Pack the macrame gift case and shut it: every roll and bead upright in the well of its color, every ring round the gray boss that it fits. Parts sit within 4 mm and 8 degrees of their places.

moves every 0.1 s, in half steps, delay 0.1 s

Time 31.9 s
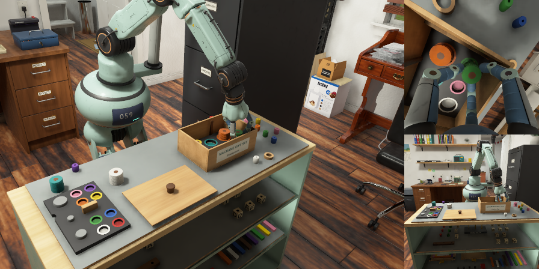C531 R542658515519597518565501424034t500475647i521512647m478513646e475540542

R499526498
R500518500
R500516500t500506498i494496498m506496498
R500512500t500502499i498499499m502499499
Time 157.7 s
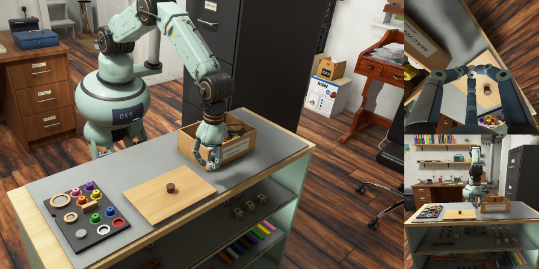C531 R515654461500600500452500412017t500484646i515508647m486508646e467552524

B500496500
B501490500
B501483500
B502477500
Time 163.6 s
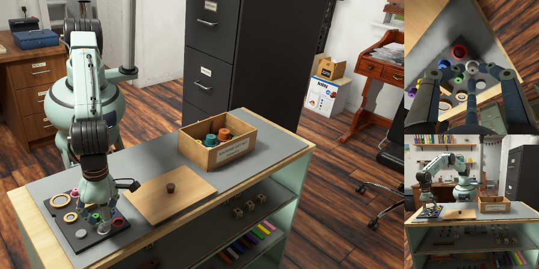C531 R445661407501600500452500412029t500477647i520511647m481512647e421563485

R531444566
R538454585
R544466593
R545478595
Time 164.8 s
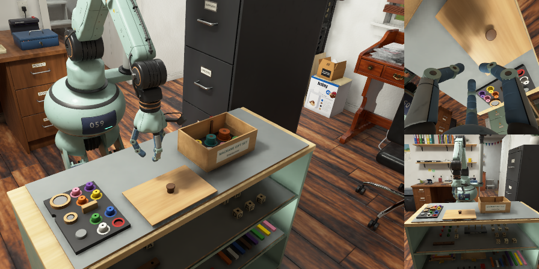C531 R472645464501600499452499412033t500476647i521513647m479513647e430527520

R546494596
R546494597
R545496599
R545496599
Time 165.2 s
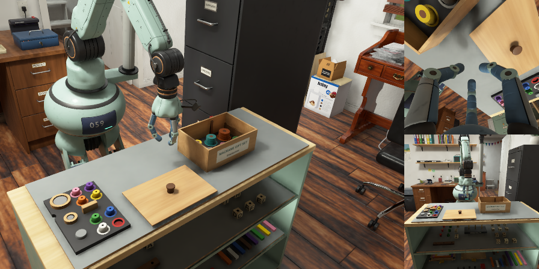C531 R482644486500600499452499412033t500476647i521513647m479513647e433523529

R547496598
R546494597
R546494597503500501500
R546496597
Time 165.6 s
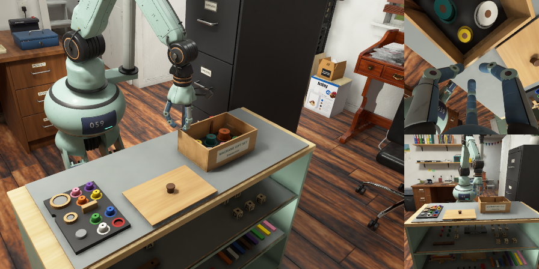C531 R492643507500600499452499412033t500476647i521513647m479513647e436521538

R547498598
R545500599
R545502599
R547508598
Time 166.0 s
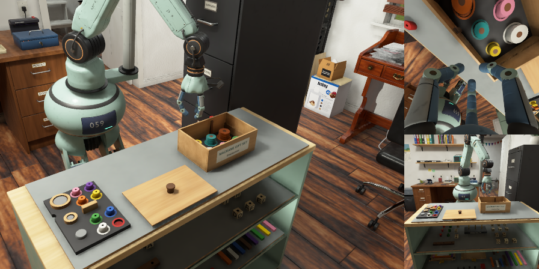C531 R502643529500600499452499412033t500476647i521512647m479513647e441521545

R545512595
R546520597
R544528593
R540542586
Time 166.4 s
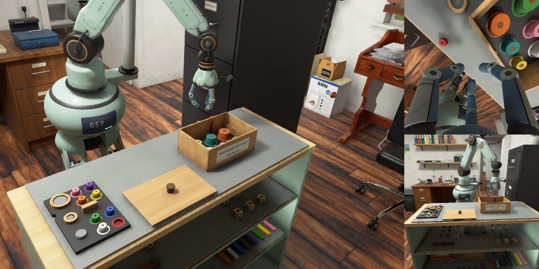C531 R512646550500600499452499412033t500476647i521512647m479513647e449525553

R535552575
R527558552
R515556531
R507542515
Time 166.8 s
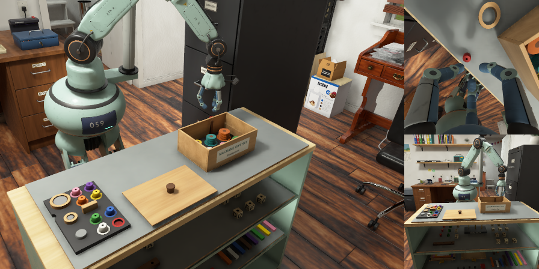C531 R519658564499600499452499412033t500476647i521512647m479513647e459533558

R502528503
R500514500
hold
hold
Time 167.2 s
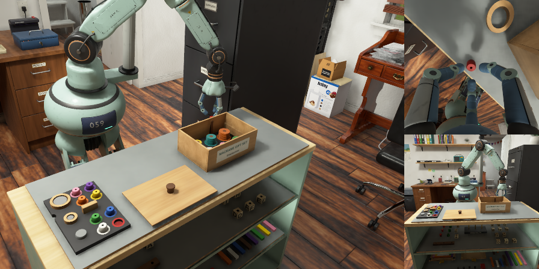C531 R519663565500600500452500412033t500476647i521512647m479513647e461535559

hold
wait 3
R500510500
R500520500
R501526502
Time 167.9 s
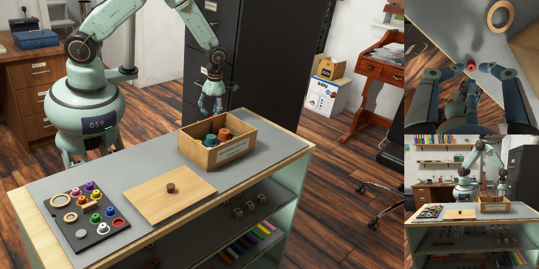C531 R519664565500600500452500412033t500476647i521512647m479513647e462536559

R501524502t500505500i495497500m505497500
R500514500
R499508498t500505500i495497500
Rt500505500i494497500m505497500
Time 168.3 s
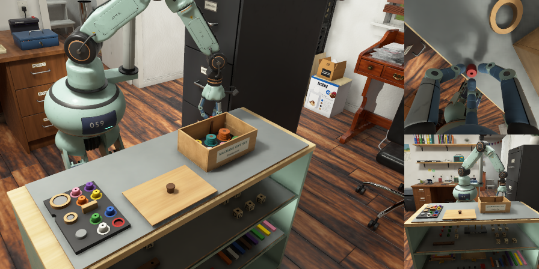C531 R520668565500600500452500412025t500480647i518510647m483510647e464538559

Rt500505500i495497500m505497500
Rt500505500i494497499m505497500
Rt500503499i495497498m504498498
Rt500506496i491494494m508495495
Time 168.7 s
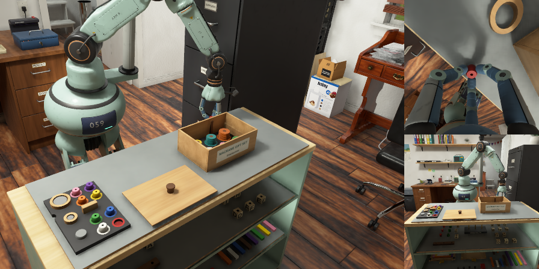C531 R519668565500600500452500412019t500483648i515509648m485509648e464538559

Rt500510494i486492491m512492492
Rm513493493
Ri488493493
hold
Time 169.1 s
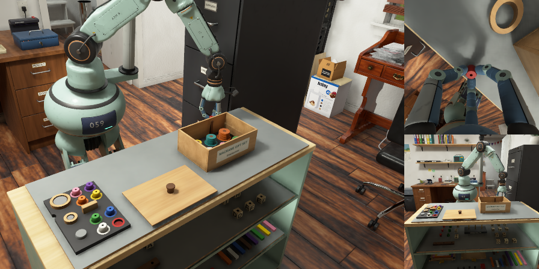C531 R519669565500600500452500412017t500483646i514508646m486508646e464538559

hold
R500486500
R499470498
R495448489
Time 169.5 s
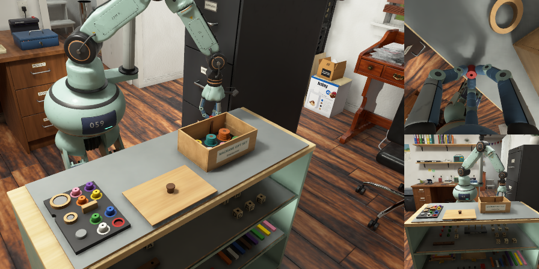C531 R520667565500600500452500412017t500483646i514508646m486508646e464538559

R490432478
R481426455
R472428435
R465442420
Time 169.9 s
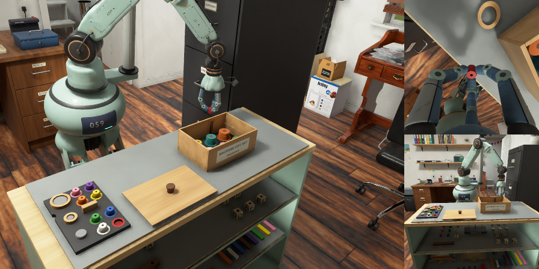C531 R516652558501600500452500412017t500483646i514508646m486508646e452527554

R461454411
R459466407
R458474403
R457484401
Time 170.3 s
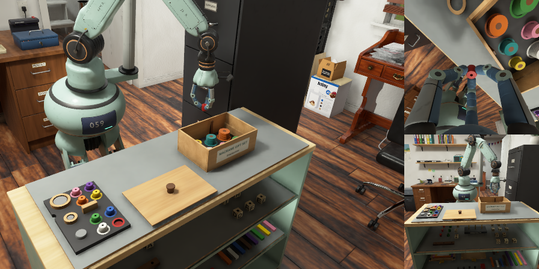C531 R508643538500600500452501412017t500483646i514508646m486508646e442521547

R456488400
R457492401
R457496401
R456498400
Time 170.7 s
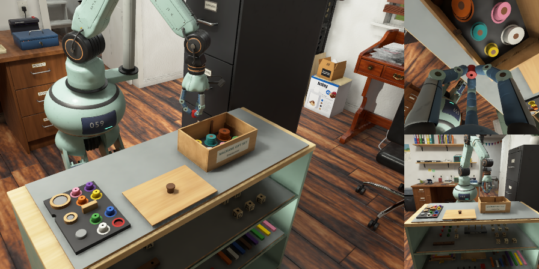C531 R498640517500600501452501412017t500483646i514508646m486508646e436520539

R456500400
R456502400
R456504400
R456506400i489492494m512493493
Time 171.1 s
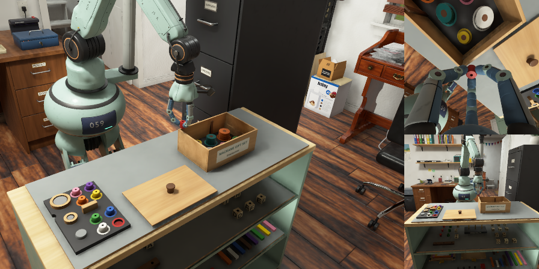C531 R490640498500600501452501412017t500483646i514508646m486508646e434521534

R456506400
R456506400
R456506400
R456506400
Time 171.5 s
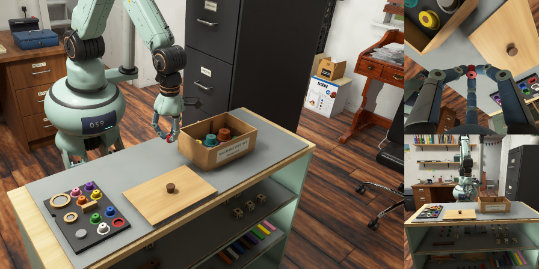C531 R479642473500600501452501412017t500483646i514508647m486508646e431526522

R456506400
R457506401
R456508400
R456510400
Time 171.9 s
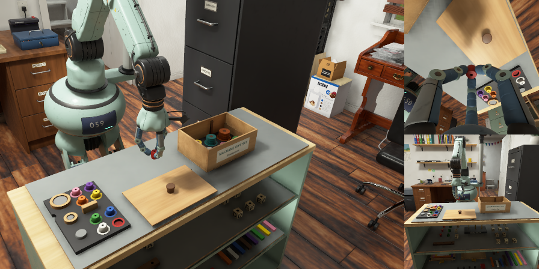C531 R470643451500600501452501412017t500483646i514508647m486508646e429534510

R457512401
R457516401
R457524401
R459536407
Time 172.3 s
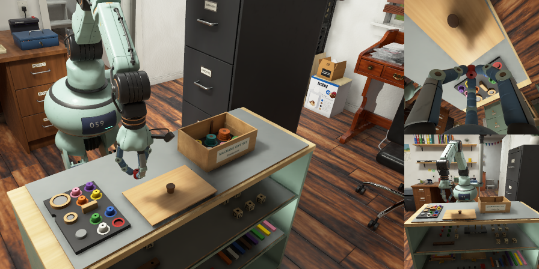C531 R461646430500600501452501412017t500483646i514508647m486508646e427545498

R463544417
R471550438
R484552460
R492542481
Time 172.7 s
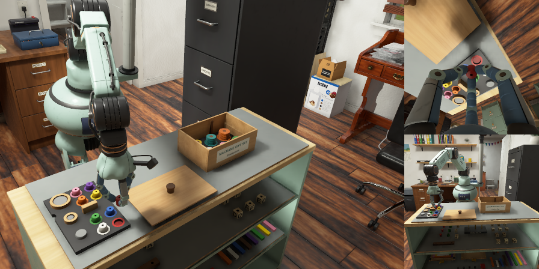C531 R454654415500600501452501412017t500483646i514508647m486508646e425557489

R498526494
R500512500m511492494
hold
R500500500
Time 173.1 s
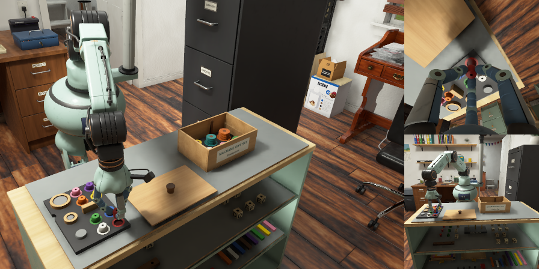C531 R453661412500600501452501412017t500483646i514508647m486508646e425563487

hold
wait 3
R502508499
R502516499499498503500
R502522499
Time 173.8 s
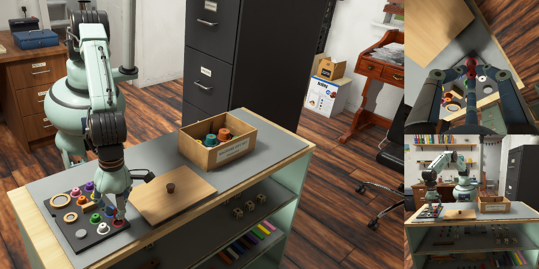C531 R453662412500600500452500412017t500483646i514508647m486508646e425564486

R500524500
R500522500
R500518500t500508497i491494496m508495496
R500510500t500503499i497498499m503498499
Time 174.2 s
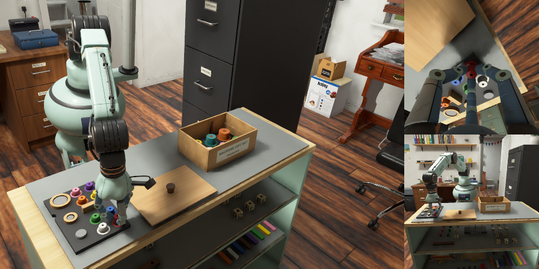C531 R453667412499600500452500412017t500483646i514508647m486508646e426566486

R500506500t500499500i501500500m499500500
Rt500497500i503502500m497501500
Rt500496499i504502499m496502499
hold
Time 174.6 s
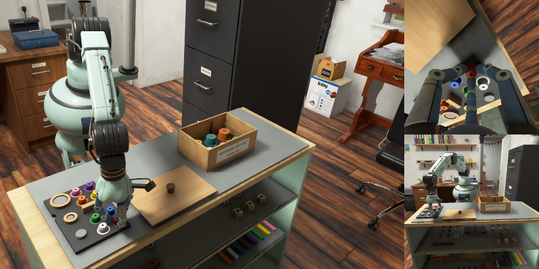C531 R453668412499600500452500412022t500481647i516509647m484509647e426567485

Rt500498500i503502500
R500498500m498501500
R500486500m499501501
R501472502
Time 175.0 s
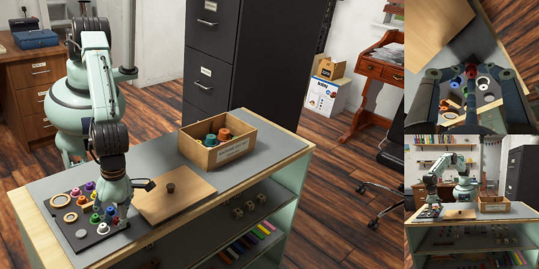C531 R453668412499600500452500412028t500478646i519511647m481510646e426566486

R505454508
R511438517t500494500i505503500m495503500
R525434539t500486500i512507500m488507500
R538442561
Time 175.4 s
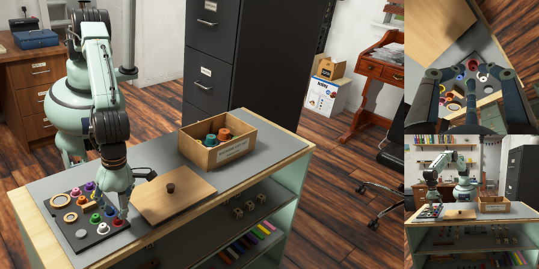C531 R455657415499600500452499412034t500475646i522512647m478512647e426557490

R547454577
R553464585i503502500m497502500
R557474587
R559482591
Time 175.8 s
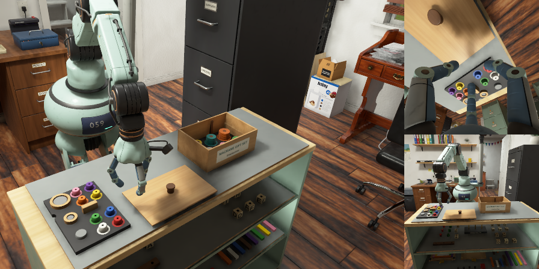C531 R465647432499600500452499412056t500464646i531518647m469518647e430543502

R556488590
R559490591
R557492592
R556492590502502499500
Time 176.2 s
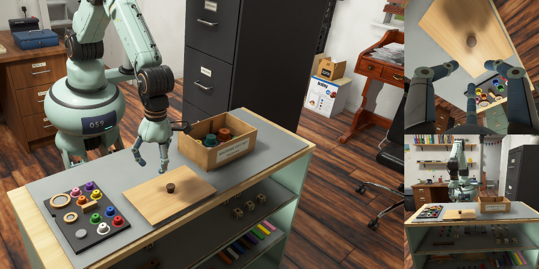C531 R476645449499600499452499412056t500464646i531518647m469518647e434537510

R559492591
R559492591502500499500
R556494590
R556492590
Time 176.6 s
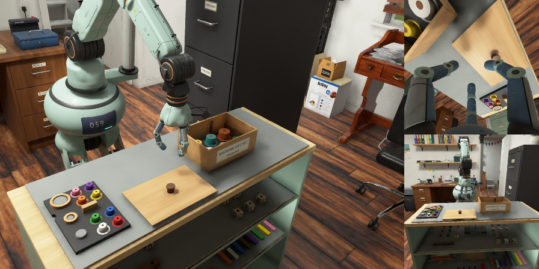C531 R490643471499600500452499412056t500464646i531518647m469518647e439531522

R559492591
R558492589
R557492592
R557492592
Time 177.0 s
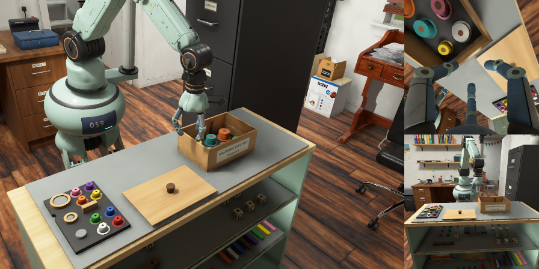C531 R501642489499600500452499412056t500464646i531518647m469518647e442529528

R558492589
R559494591
R556494590502500499500
R557492592
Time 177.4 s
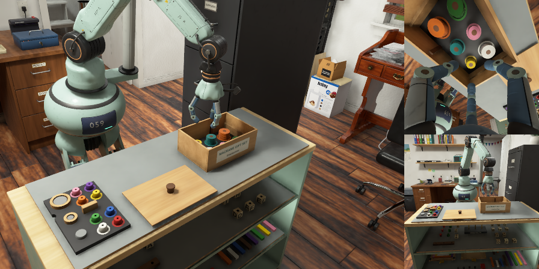C531 R515640511499600500452499412056t500464646i531518647m469518647e449529538

R558492589
R558494589
R559496591
R557502592
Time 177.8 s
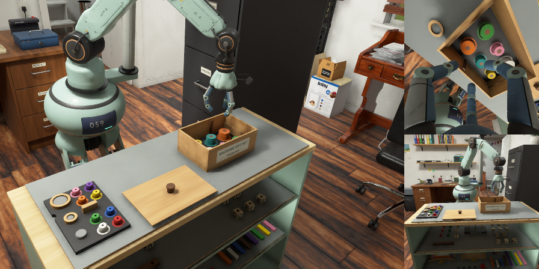C531 R528638530499600500452499412056t500464646i531518647m469518647e456532546

R555512588
R552524583
R541538564
R528552544
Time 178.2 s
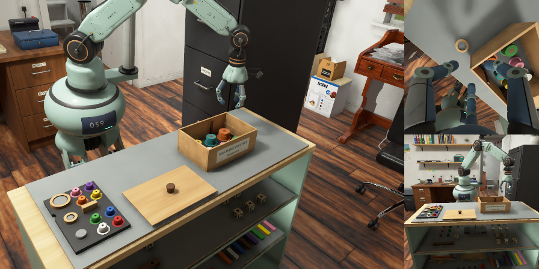C531 R540642549499600500452499412056t500464646i531518647m469518647e464539554

R514566522
R504578507
R499576498501500497500
R501568497
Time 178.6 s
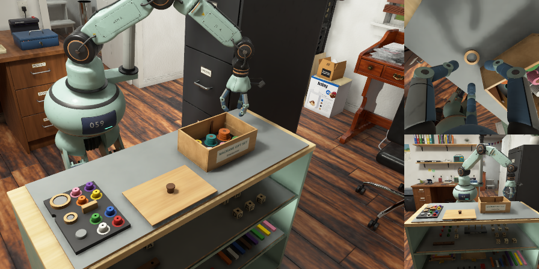C531 R542657553499600500452500412056t500464646i531518647m469518647e470547554

R502546499
R500530500
R498514501
hold
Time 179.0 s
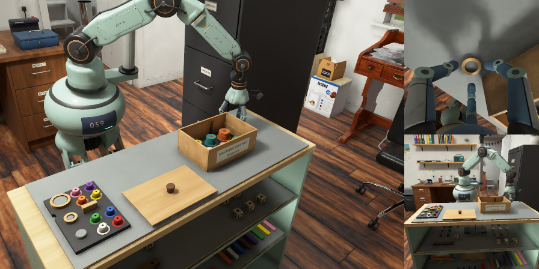C531 R542666553500600500452500412056t500464646i531518647m469518647e472551554

hold
hold
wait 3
R502508499
R502516499
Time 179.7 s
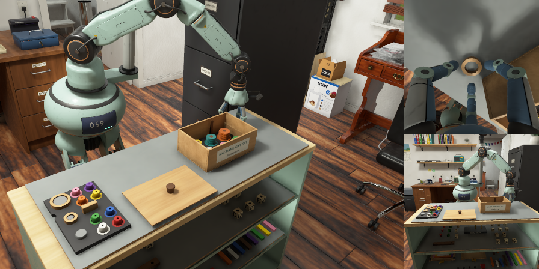C531 R542667553500600500452500412056t500464646i531518647m469518647e473551554

R502520499
R502520499t500505500i495497500m505497500
R500514500
R501506502
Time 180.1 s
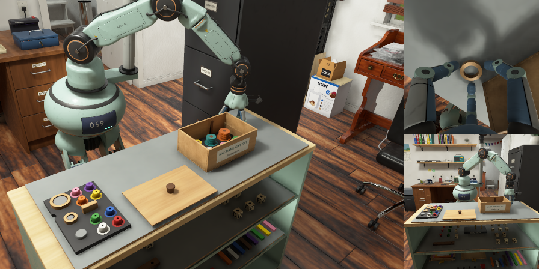C531 R543671553500600500452500412049t500468646i528516647m472516647e474554554

R501502502t500504500i495497500m505497500
Rt500504500i495498500m505497500
Rt500504500i495497500m505497500
Rt500502499i497498498m504498498
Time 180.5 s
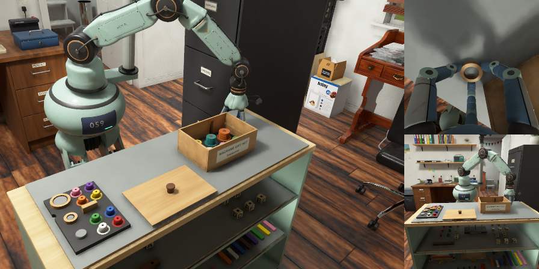C531 R543671553500600500452500412042t500471647i525514647m475514647e474554554

Rt500505498i492495496m508496496
Rt500509496i487493494m513493494
Rt500510497
hold
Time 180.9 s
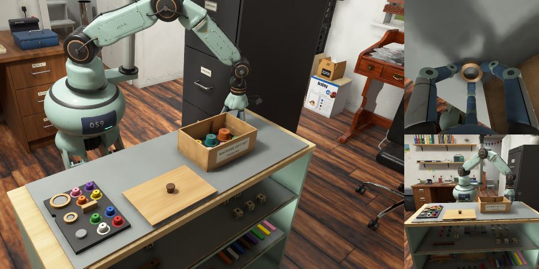C531 R543671553500600500452500412040t500471646i524514646m476513646e474554554

hold
R500488500
R500476500i488493495
R500462500
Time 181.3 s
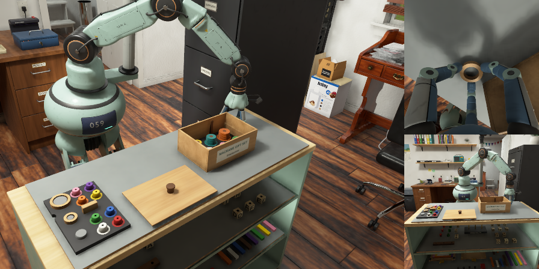C531 R543668553500600500452500412039t500472646i524514646m476513646e473552554

R497450499
R497440499
R499438498
R497438495
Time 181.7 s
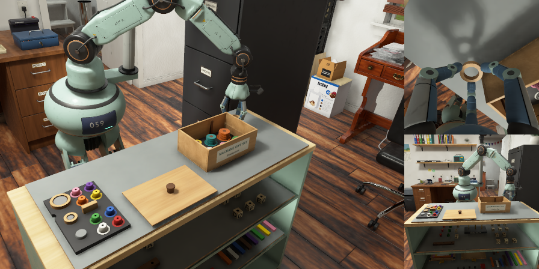C531 R542658553501600500452500412039t500472646i524514646m476513646e470547554

R492440488
R484448479
R477456468501502502500
R466468451i489492496
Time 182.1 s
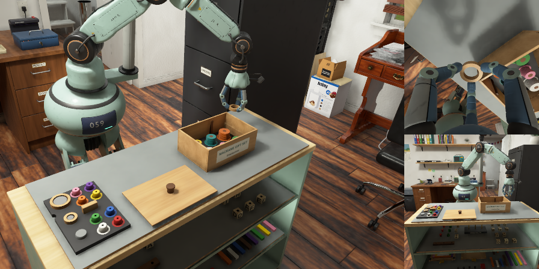C531 R539645549500600500452500412039t500472646i524514646m476513646e463539553

R455478438
R451484432498502501500
R450492430
R449498428500502500500
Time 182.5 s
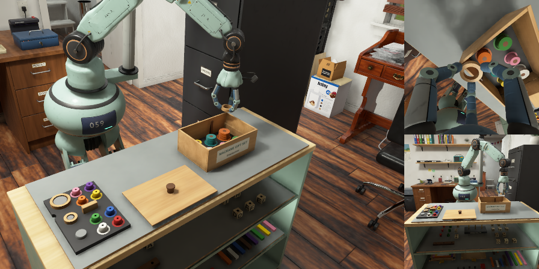C531 R529641534500600500451500413039t500471646i524513646m476513646e456532546

R449500428500502500500
R450500427
R450502430498502501500
R450504430498504501500
